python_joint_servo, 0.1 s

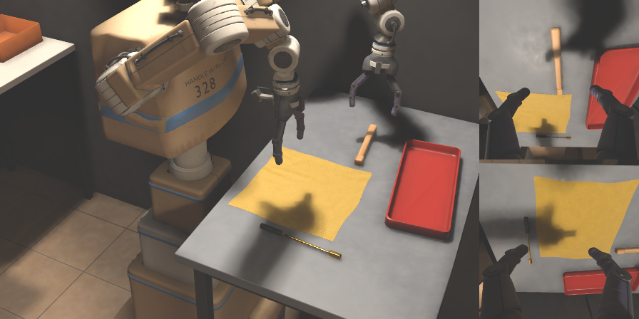R joints 132 3 -109 111 -61 26 111, 334 -72 176, 10 0 -99, 4 100 0, 99, tips 0 -59 146, 0 57 146. L joints 121 34 -124 91 -63 29 -29, 441 266 133, 0 -19 -98, 100 6 -1, 99, tips 0 59 147, 0 -57 147. Torso joints 508. Base. Camera 763 -1175 984, -37 72 -58, 89 45 -1
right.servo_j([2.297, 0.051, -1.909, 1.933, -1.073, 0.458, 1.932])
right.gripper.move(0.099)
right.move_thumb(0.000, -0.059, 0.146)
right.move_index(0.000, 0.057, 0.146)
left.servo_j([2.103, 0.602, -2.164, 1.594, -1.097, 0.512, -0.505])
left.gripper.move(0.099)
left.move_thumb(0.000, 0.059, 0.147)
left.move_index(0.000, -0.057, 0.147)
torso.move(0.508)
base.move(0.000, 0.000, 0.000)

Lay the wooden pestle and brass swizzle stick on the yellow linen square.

right.servo_j([2.249, 0.142, -2.021, 2.019, -1.040, 0.290, 1.894])
right.gripper.move(0.084)
right.move_thumb(0.000, -0.053, 0.146)
right.move_index(0.000, 0.044, 0.145)
left.servo_j([2.040, 0.648, -2.159, 1.608, -1.030, 0.464, -0.518])
left.gripper.move(0.086)
left.move_thumb(0.000, 0.054, 0.146)
left.move_index(0.000, -0.046, 0.147)
